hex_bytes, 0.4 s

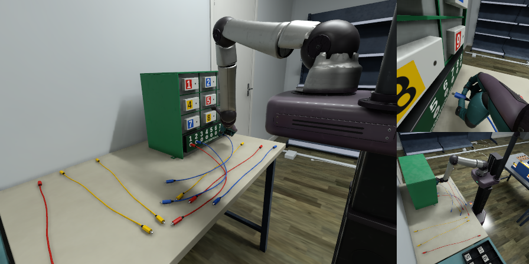R 127 364 1045, -36 86 37, 67 -4 74, 2, tips 19 34 106, 19 57 108, 7 45 63, -10 43 56, -22 42 51. Base. Camera 418, -1 31 95, 100 3 0

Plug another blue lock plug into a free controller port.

8827D8847800800800FFF800800800800800800800800800800800800800800800800800800
